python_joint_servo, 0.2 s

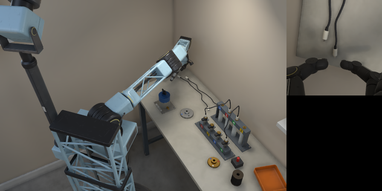R joints 26 80 45 46 139 -66 29, 957 -134 57, 1 13 -99, -90 42 5, 27, tips 0 -26 158, 30 125 156, 0 24 160, -30 125 157. Torso joints 635. Base. Camera -743 -604 1523, 65 31 -70, 36 -93 -7
arm.servo_j([0.462, 1.396, 0.787, 0.811, 2.429, -1.156, 0.514])
arm.gripper.move(0.027)
arm.move_thumb(0.000, -0.026, 0.158)
arm.move_index(0.030, 0.125, 0.156)
arm.move_middle(0.000, 0.024, 0.160)
arm.move_ring(-0.030, 0.125, 0.157)
torso.move(0.635)
base.move(0.000, 0.000, 0.000)

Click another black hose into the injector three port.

arm.servo_j([0.477, 1.426, 0.787, 0.831, 2.415, -1.117, 0.496])
arm.gripper.move(0.028)
arm.move_index(0.030, 0.125, 0.157)
